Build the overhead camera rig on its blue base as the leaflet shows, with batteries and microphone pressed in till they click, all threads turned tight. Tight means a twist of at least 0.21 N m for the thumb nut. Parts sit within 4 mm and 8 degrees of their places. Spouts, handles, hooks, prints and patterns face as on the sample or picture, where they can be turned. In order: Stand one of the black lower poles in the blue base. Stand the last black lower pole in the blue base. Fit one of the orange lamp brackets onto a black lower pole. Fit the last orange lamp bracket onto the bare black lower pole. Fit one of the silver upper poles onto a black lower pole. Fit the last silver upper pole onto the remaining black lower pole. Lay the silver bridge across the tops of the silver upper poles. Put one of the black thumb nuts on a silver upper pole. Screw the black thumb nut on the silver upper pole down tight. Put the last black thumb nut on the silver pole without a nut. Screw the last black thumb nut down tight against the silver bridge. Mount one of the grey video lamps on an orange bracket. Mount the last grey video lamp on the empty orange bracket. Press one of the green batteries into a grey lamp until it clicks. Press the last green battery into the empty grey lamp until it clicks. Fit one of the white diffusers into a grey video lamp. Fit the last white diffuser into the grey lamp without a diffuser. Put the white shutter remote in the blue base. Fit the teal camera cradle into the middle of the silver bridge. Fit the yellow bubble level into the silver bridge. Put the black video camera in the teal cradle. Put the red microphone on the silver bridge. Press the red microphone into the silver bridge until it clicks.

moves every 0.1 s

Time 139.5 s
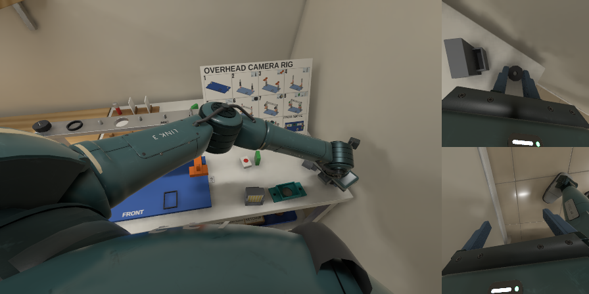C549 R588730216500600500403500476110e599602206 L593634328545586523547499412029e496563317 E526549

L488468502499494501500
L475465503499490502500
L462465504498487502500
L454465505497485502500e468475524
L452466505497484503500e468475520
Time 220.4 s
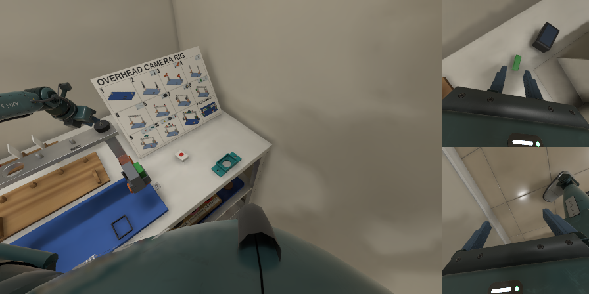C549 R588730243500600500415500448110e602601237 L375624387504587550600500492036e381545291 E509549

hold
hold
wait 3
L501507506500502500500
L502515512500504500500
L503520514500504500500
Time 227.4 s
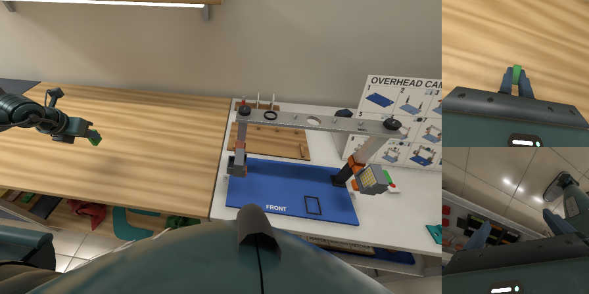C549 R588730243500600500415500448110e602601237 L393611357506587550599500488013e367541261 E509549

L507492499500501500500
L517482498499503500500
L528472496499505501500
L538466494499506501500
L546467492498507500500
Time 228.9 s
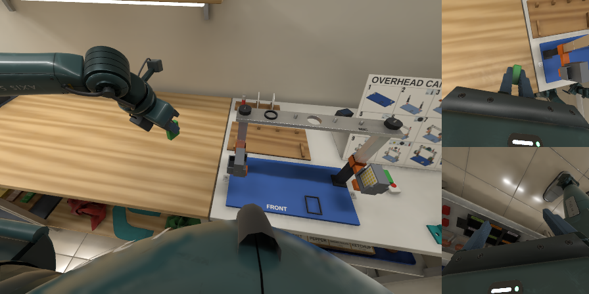C549 R588730243500600500414500448110e603601237 L470587339525590536582500443013e384528293 E509549

L558494485499512499500e537485534
L558494485500512499500e541488532
L558495485500512499500e545492530
L558494485500512499500e547493527
L558495485501512499500e548493523
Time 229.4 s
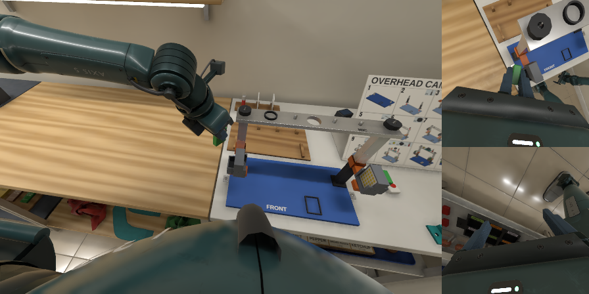C549 R588730243500600500414500448110e602601237 L502584330533590530567500426013e407522310 E509549

L558497485501511498500e549494519
L557502485500511498500
L555513486501511498500
L550526488501510498500
L541538490501510499500
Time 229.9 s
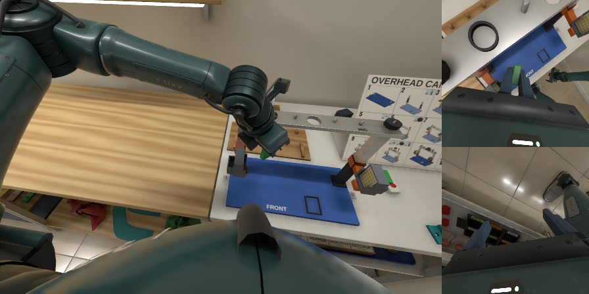C549 R588730243500600500414500448110e602601237 L532592322541588523551499414013e434524319 E509549

L534547492501509499500e535527506
L528551493501508498500
L523551494501508498500
L515547496501506499500
L508541498501504499500
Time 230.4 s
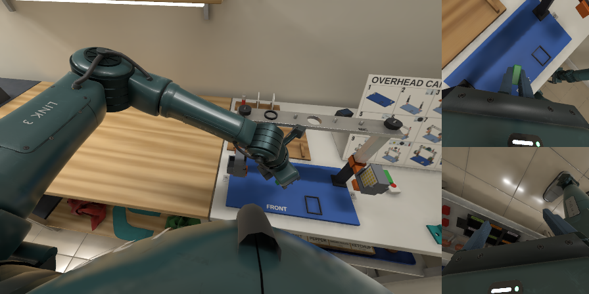C549 R588730243500600500414500448110e603601237 L545618318545587518538499408013e450541321 E509549

L503531500501503499500e507519498
L500521501
L499511501
L499504500
hold
hold
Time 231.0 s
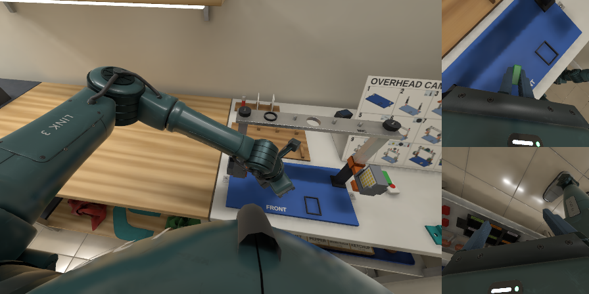C549 R588731243500600500414500448110e601602237 L546627318546587518536500407013e452549320 E509549

hold
L500504499501500500500
L500509497501501499500
L500510497
L499508500
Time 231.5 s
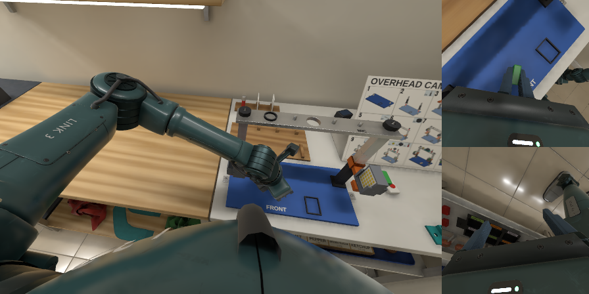C549 R588731243500600500414500448110e601602237 L546630317547586518536500407013e452551320 E509549

L500506500
L500506500
hold
hold
L500501500500500500515
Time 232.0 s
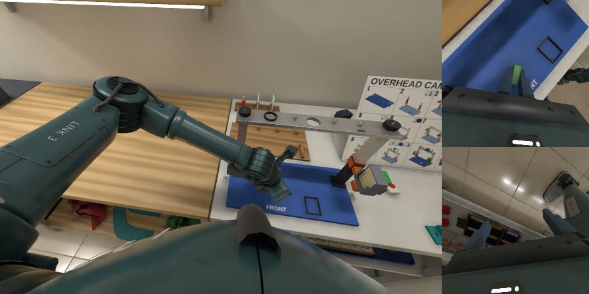C549 R588731243500600500414500448110e601602237 L546632317547586518535500407013e452553320 E509549

hold
hold
hold
L499498500
L496491498
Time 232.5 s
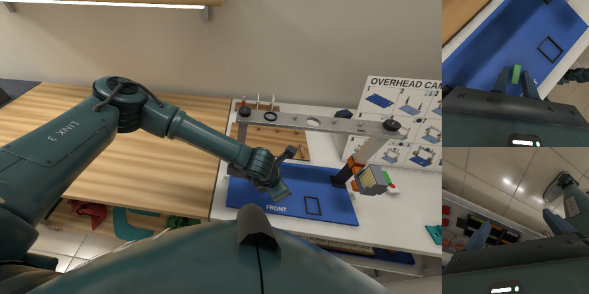C549 R588731243500600500414500448110e601602237 L546632317547586518535500406028e451553320 E509549

L492484497
L490482496500498500500e491486503
L490483496499495501500
L492485496497489502500
L495487496496483504530
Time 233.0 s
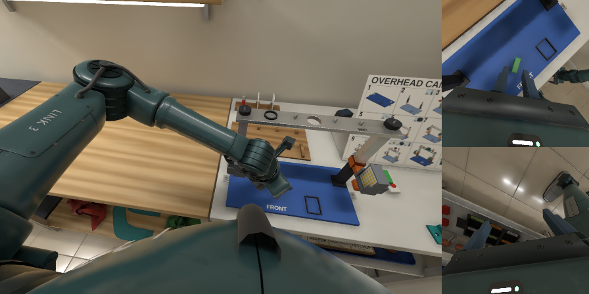C549 R588730243500600500415500448110e602601237 L540621315543588521547498412028e448546321 E509549

L498489496496477505500
L501489495495473505500
L503491495496471504500e527497496
L505494495498471504500
L507495495499471503500
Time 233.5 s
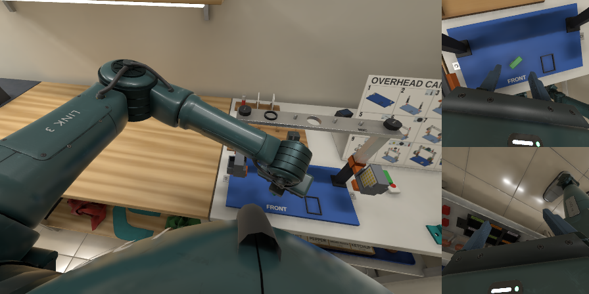C549 R588730243500600500414500448110e602601237 L542617313524592531582498442058e459545319 E509549

L507496495500470503500
L507496495501470502500
L507496495502471501500
L507497496504471501500
L508498496505471501500
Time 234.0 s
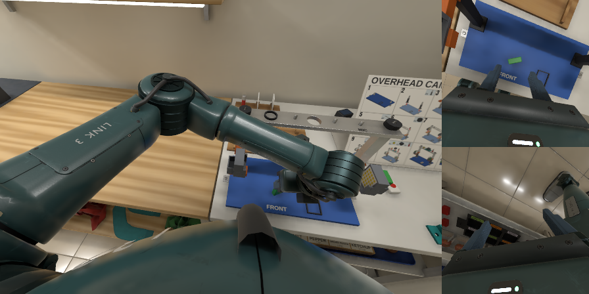C549 R588730243500600500415500448110e602601237 L545615310500591541600502495058e476548313 E509549

L508502497506474501500
L506506500506477500500
L502509503505482500500
L499512505504487500500
L497514507503493500500
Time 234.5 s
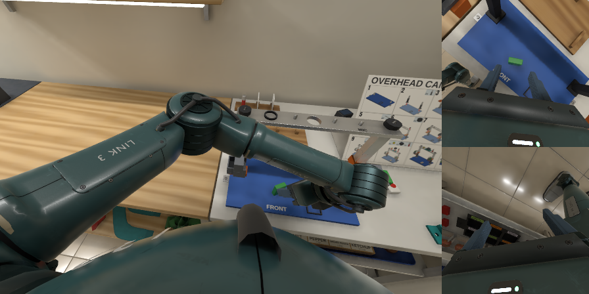C549 R588730243500600500415500448110e602601237 L547619311481587546593501536058e487552306 E509549

L497514508
L498508505
L499503502
hold
hold
hold
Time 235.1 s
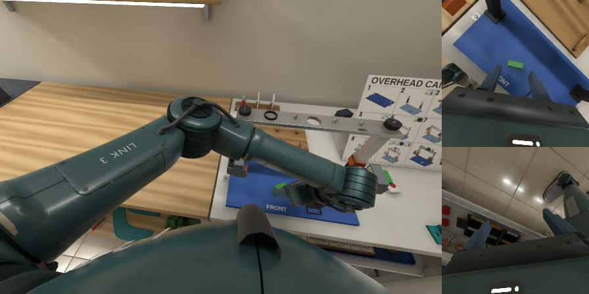C549 R588730243500600500414500448110e602601237 L547622313481587546593501536058e486554306 E509549

L498507502500500499500
L497514504
L497515506
L498513507
L498511505
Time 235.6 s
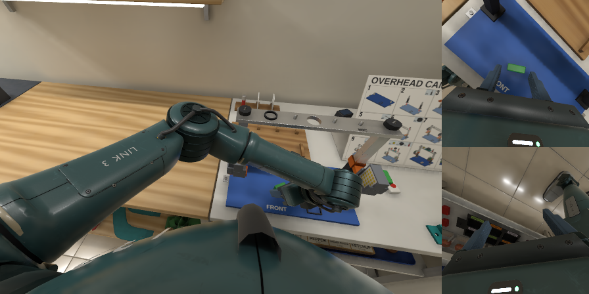C549 R588730243500600500415500448110e602601237 L545629316482587547593500536058e485557306 E509549

L498507504
L499503502
hold
hold
L500500500501500500460
L500500500501500500460
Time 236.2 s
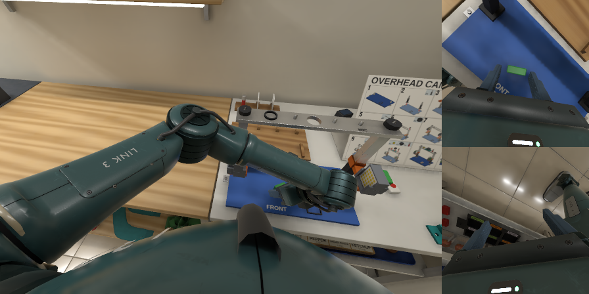C549 R588730243500600500415500448110e602601237 L545630317482586547593500536055e485558306 E509549

L500500500500500500460
L500500500500500500460
L500500500500500500463
hold
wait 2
L500491500
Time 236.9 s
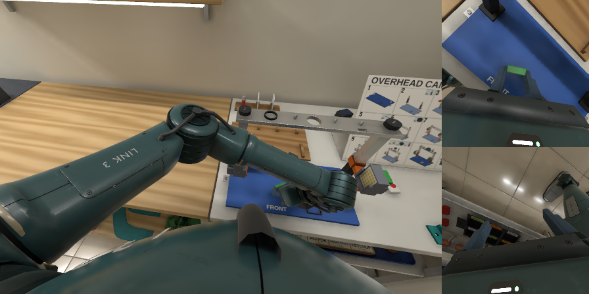C549 R588730243500600500415500448110e602601237 L545630316482586547593500536035e485558306 E509549

L500481500499501500500
L499476501497506500500
L497474501495512501500
L492471502493518502500
L487470502491523502500
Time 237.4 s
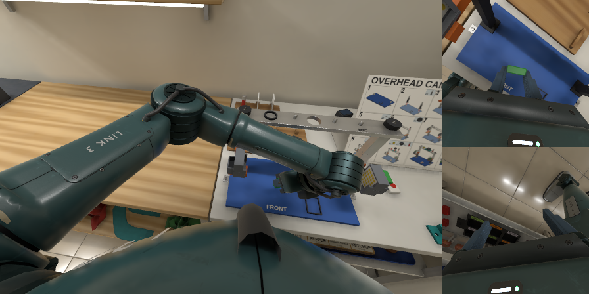C549 R588730243500600500414500448110e602601237 L544619317487589544597502523035e478550312 E509549

L485472503491525501500
L484474504492526501500
L484475504493527501500
L485476503494528500500
L485478502494528499500
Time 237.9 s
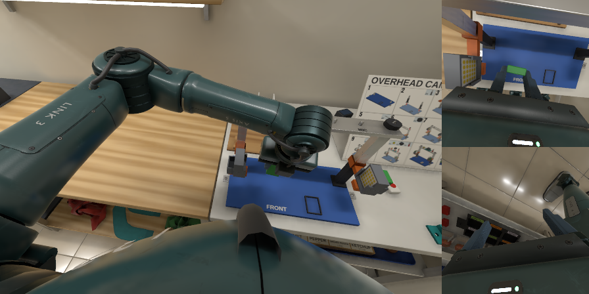C549 R588730243500600500415500448110e602601237 L535603319506595531595504468035e458540320 E509549

L485478502495528499500
L485479503497528498500
L484480503497529497500
L483480503498529497500
L482480503499528496500
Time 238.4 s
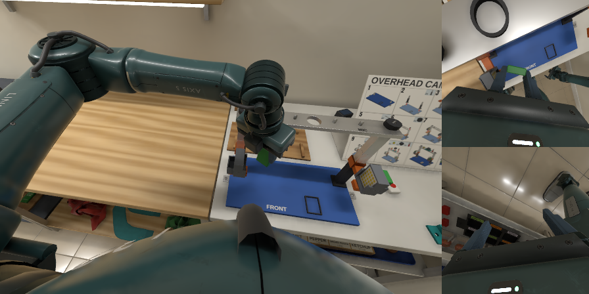C549 R588730243500600500415500448110e602601237 L526591320524596517565497424035e438536321 E509549

L481481504500528495500
L479482504501528494500
L477483504502528494500
L476483505503527493500
L475484505503526493500
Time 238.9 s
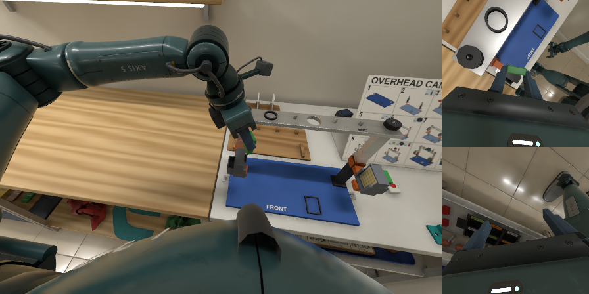C549 R588730243500600500415500448110e602601237 L514581323540592502518495402035e417538317 E509549

L475487505503523493500
L480498504503519493500
L486509503503515495500
L492515502502509497500e489507494
L498514501e495506497
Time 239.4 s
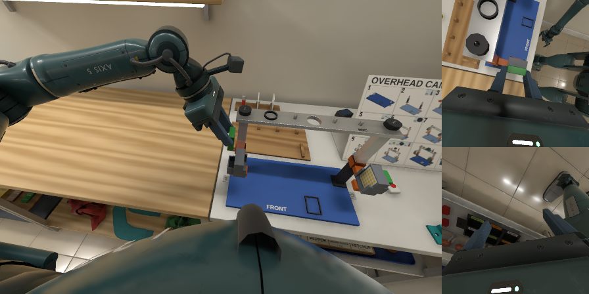C549 R588730243500600500414500448110e602601237 L505581325549587492486500401035e404543311 E509549

L500509500e498504499
hold
L500501500
hold
hold
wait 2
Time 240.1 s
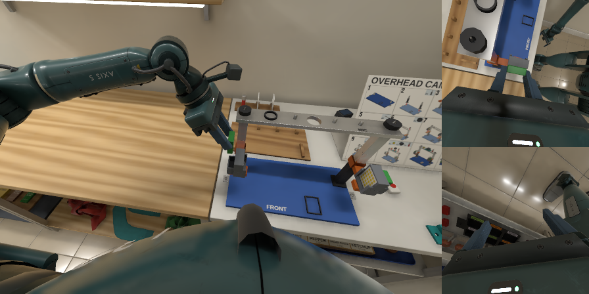C549 R588730243500600500414500448110e602601237 L505584325549587493485500401035e404544311 E509549

L501504497503501498500
L501507493506501497500
L500510493507501497500
L500511496508500497500
L501512498507500498500
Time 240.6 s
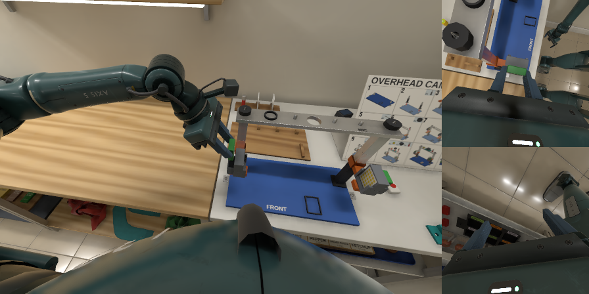C549 R588730243500600500415500448110e602601237 L505588322554584502484512402035e401547309 E509549

L501512498505500499500
L502511499
L502511500
L502510500
L501508500
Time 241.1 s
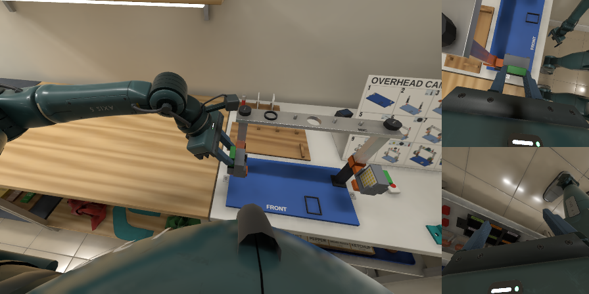C549 R588730243500600500415500448110e602601237 L506594322554584505484515402035e401550309 E509549

L500506499499500501500
L500504498498500501500
L500503499495500502500
L500503500493500502500
L500503502493500502500
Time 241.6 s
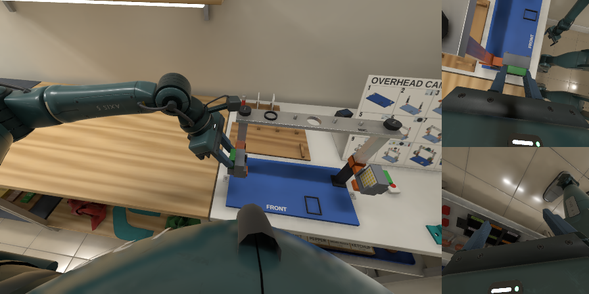C549 R588730243500600500415500448110e602601237 L506597322552586498484507401035e403551310 E509549

L500504502493500502500
L500506502495500501500
L499507502497500501500
hold
hold
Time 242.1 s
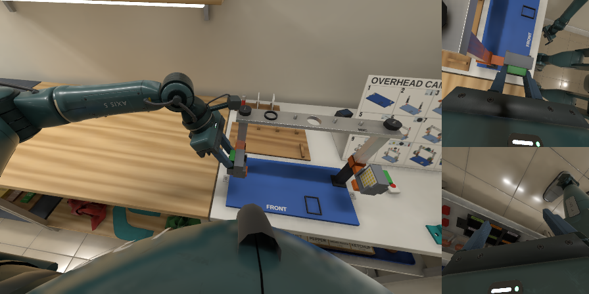C549 R588730243500600500415500448110e602601237 L506599322550586492484500401035e404552311 E509549

L500502500
hold
hold
L500503500502500500500
L500506499505500500500
L500509498505500500500
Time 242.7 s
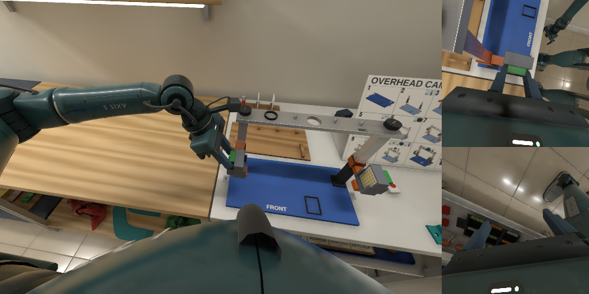C549 R588730243500600500415500448110e602601237 L506599322550586494484503401035e404552310 E509549

L500511498504500500500
L500512500503500500500
L500513500
L500510500
hold
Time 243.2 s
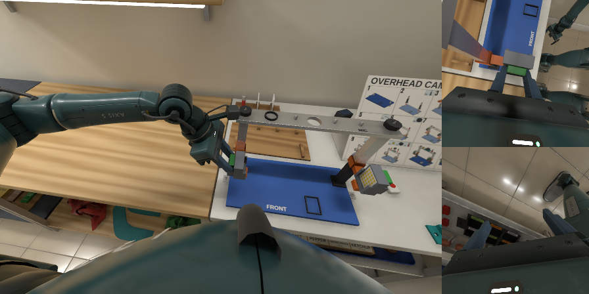C549 R588730243500600500414500448110e602601238 L506602322552586499484508402035e403553310 E509549

hold
L500506502497499502500
L500503503495499502500
L500501503494500502500e505495504
L500499503494500502500
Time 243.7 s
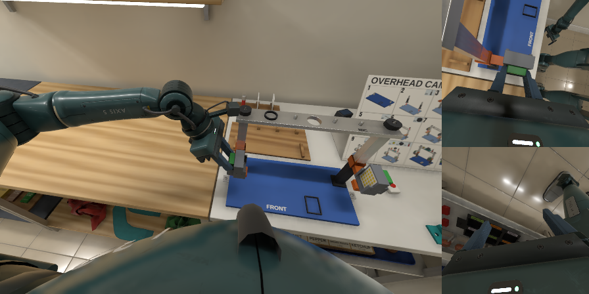C549 R588730243500600500415500448110e602601237 L506601322551586494483503401035e403552310 E509549

hold
hold
L500501500
hold
L500501500500500501515
hold
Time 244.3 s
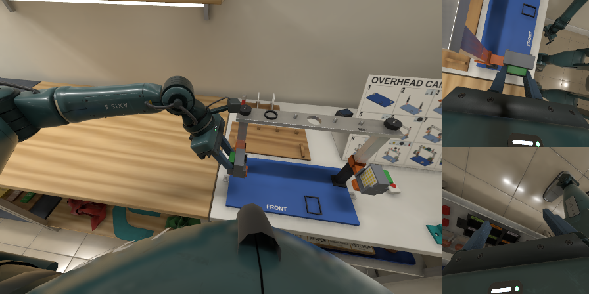C549 R588730243500600500414500448110e602601237 L506600322550586492484500401039e404551311 E509549

hold
hold
L499499500
L496492501
L490484501
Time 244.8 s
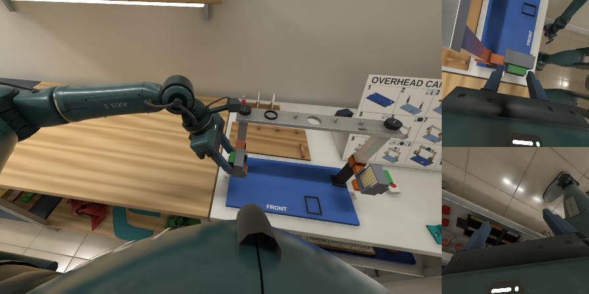C549 R588730243500600500415500448110e602601237 L505599323549587492484500401050e404551310 E509549

L482479502501500501500
L474479504502501503500
L460488506503502506500
L447497508505503508500
L440504508505504510500
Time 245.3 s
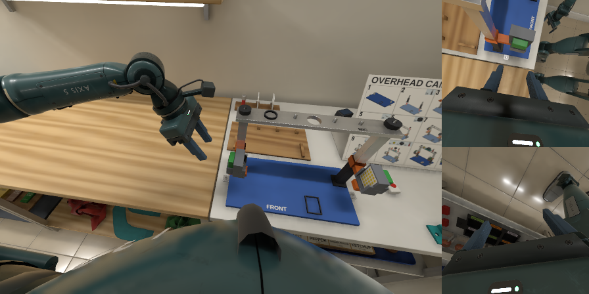C549 R588730243500600500415500448110e602601237 L487591325542590495481504402050e392545303 E509549

L438507508506504511476
L437508508506504512500
L436507508506505514500e477492472
L436507509506505514500e480493472
L437507510506505514500e481494472
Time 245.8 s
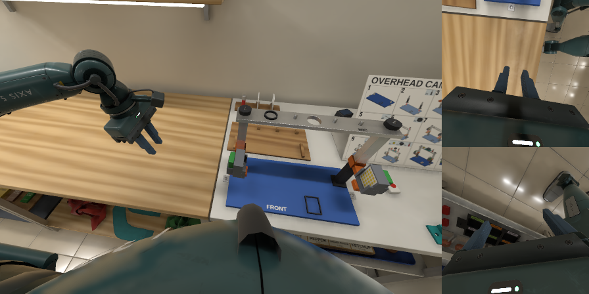C549 R588730243500600500414500448110e602601237 L455595330523597503472509404026e377542286 E509549

L436508509506505515500
L436506509506505516500
L436506509505505516500
L436506509505506515500
L436506509505506515500
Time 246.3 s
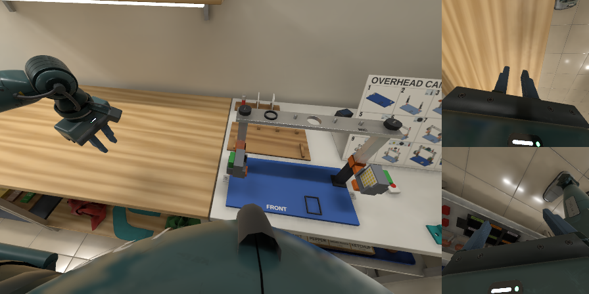C549 R588730243500600500415500448110e602601237 L416599336494599514458510410026e370541271 E509549

L436505509504505515500
L437505509503504515500
L437505509503504514500
L437505508503504513500
L439505508503504513500
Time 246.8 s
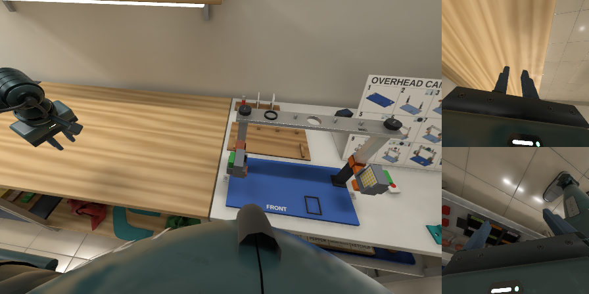C549 R588730243500600500415500448110e602601237 L381602341470593522449503414026e366541260 E509549

L444505508502503511500
L451504507502502508500
L464502505501502506500
L478501503501501504500
L490501502
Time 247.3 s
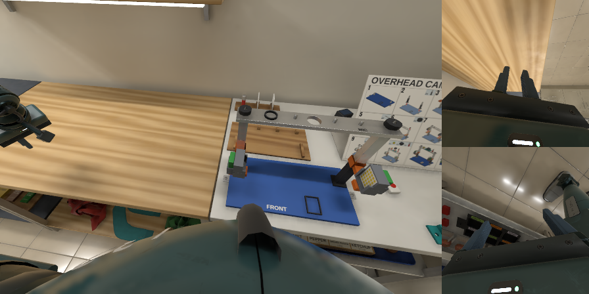C549 R588730243500600500414500448110e602601237 L358604344458587526445498417026e366540257 E509549

hold
L500500500
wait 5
L501500501
hold
hold
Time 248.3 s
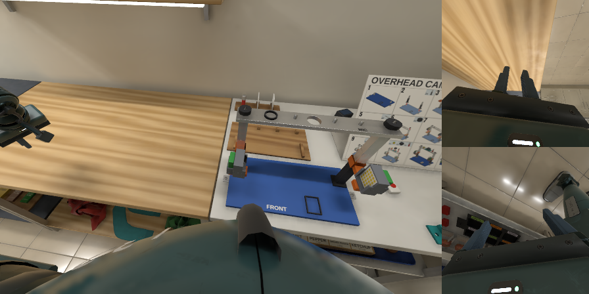C549 R588730243500600500415500448110e602601237 L357604344457587526445498416026e366540257 E509549

hold
B500500498
B500500492
B500500483
B500499474
B500499466
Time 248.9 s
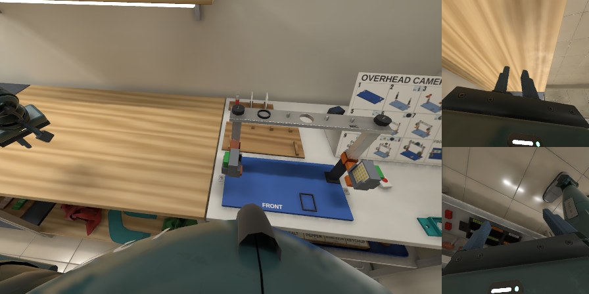C549 R588730243500600500414500448110e602601237 L357604344457587526445498416026e366540257 E509549

L500499500 B500500459
B500500451
B500500444
B501500438
B501499433
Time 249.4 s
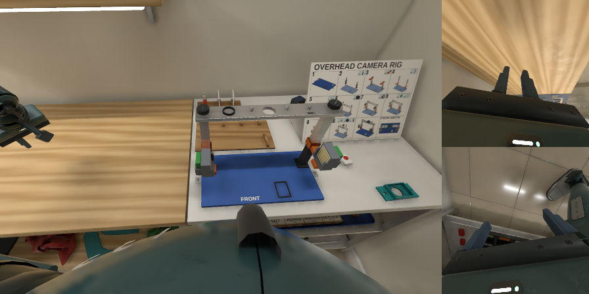C549 R588730243500600500414500448110e602601237 L357604344457587526445498416026e366540257 E509549

B500499429
B500499425
B500500422
B500500420
B500500419
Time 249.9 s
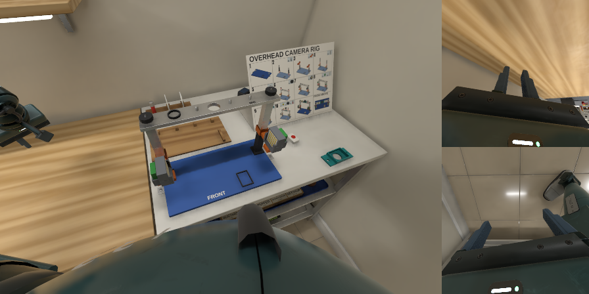C549 R588730243500600500414500448110e603601234 L357604344457587526445498416026e367540261 E509549

B501499419
B501499421
B500499423
B500500425
B500500429
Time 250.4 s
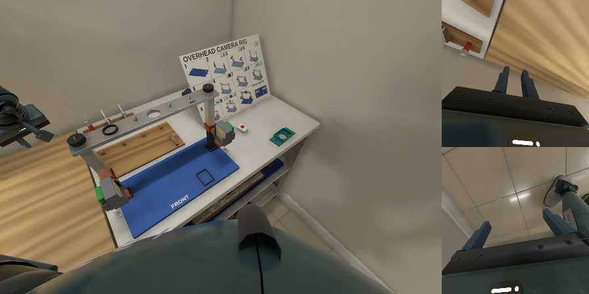C549 R588730243500600500414500448110e602601237 L357604344457587526445498416026e366540257 E509549

B500500434
B501499439
B501499445
B500500452
B500500460
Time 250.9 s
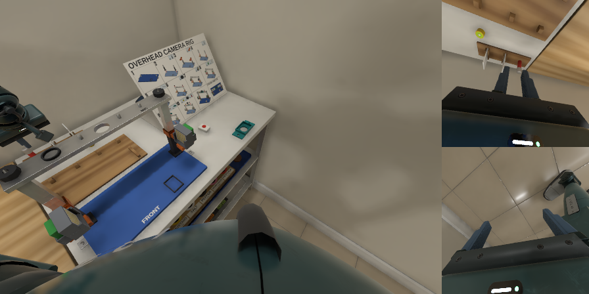C549 R588730243500600500415500448110e602601237 L357604344457587526445498416026e366540257 E509549

B500500468
B500500476
B500500484
B500500493
hold
